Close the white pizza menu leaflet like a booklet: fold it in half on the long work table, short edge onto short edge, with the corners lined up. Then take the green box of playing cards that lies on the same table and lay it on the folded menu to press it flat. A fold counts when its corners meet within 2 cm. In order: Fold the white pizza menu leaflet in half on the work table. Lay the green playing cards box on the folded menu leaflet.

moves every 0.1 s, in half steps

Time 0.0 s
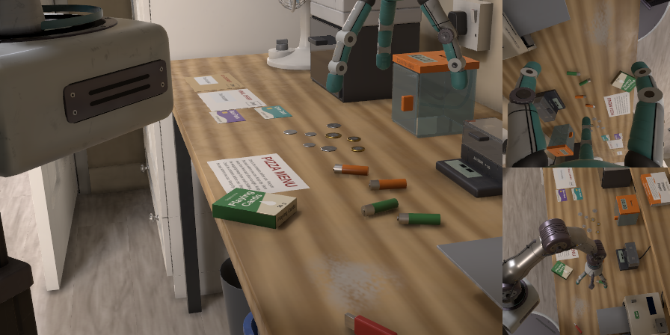C519 R533539424501600500416501555119t500431623i559534623m441534623e497439410

hold
R491504509500514500500
R479512527500534500500t500501500i499500500m501500500
R462524549500560500500t500503501i496498502m504498502
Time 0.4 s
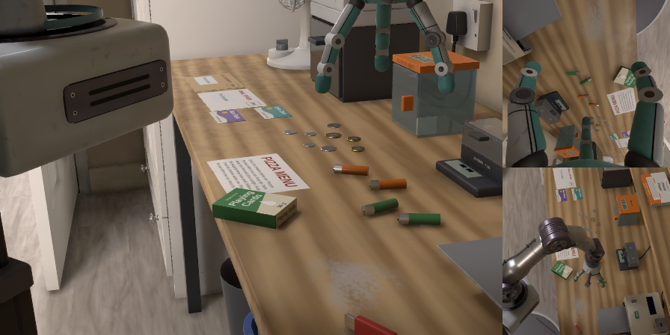C519 R530540428501600500426500567119t500432623i559534623m441534623e497439411

R451532569500582500500t500509503i489494504m511494504
R440536579498594502500t500504501i495497502m505497502
R438536581498598502500t500510502i486492503m514492503
R438536581498600500500t500499499i501500499m499500499
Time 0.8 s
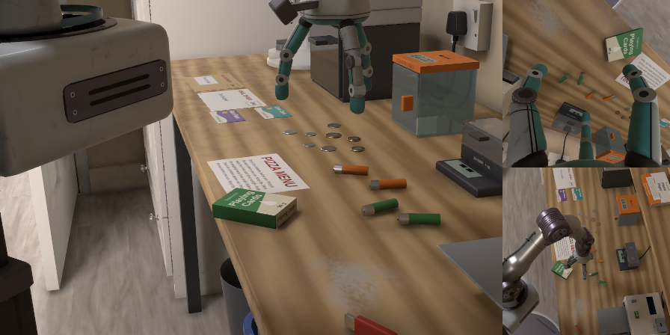C519 R520546441500600500472500596106t500438625i551530626m449530626e494443423

R440538581500600498500t500510502i487493502m513493502
R440538581500600498500t500498499i504502498m496502498
R440538581500600498500t500509500i491495500m509495500
R440538581500600498500t500497498i507504498m493504498
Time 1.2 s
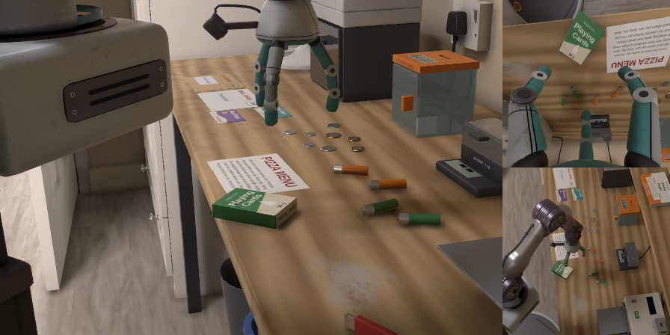C519 R506555460500600500548501588092t500445625i545526626m455526626e489449436

R440540581500600498500t500507499i495497499m505497499
R440542581500594498500t500493498i509505497m491505497
R438546583500582498500
R445544574502564498500
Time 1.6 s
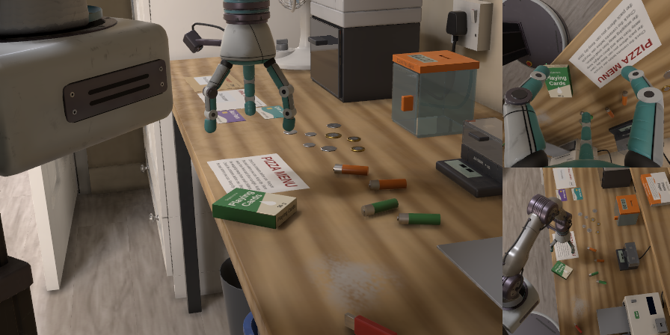C519 R494564477500600499589501545104t500440624i551529624m449529624e482458448

R454540563502546498500
R466530547502530500500
R474524534502520500500
R486514520502510500500
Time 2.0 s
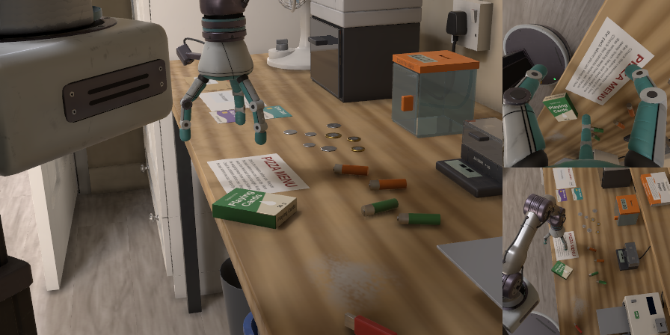C519 R487570486500600499597500526109t500439623i553531624m447531624e476466455

R495506507502504500500
hold
hold
R500498498
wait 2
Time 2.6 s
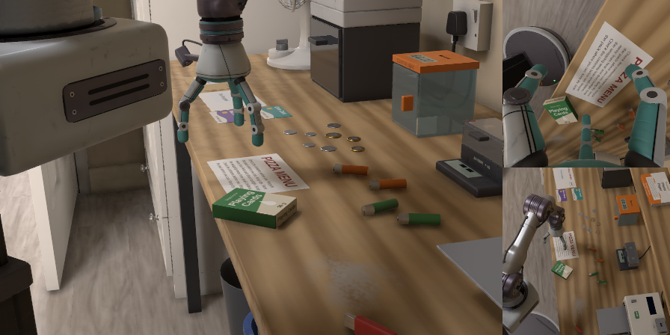C519 R487570487500600500597500525109t500439623i553531624m447531624e476467456

R501496496
hold
hold
hold
R500514502
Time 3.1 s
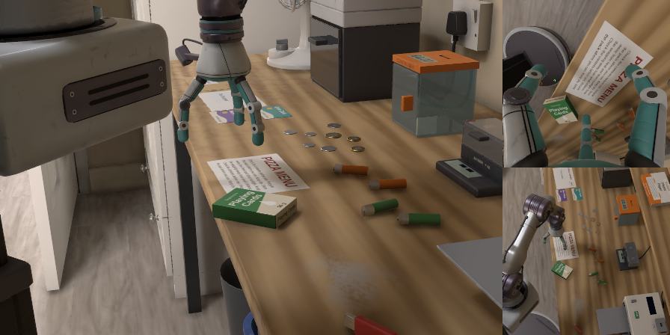C519 R487570487500600500597500525109t500439623i553531624m447531624e476467456

R501528504
R503546508
R503554510
R503552506
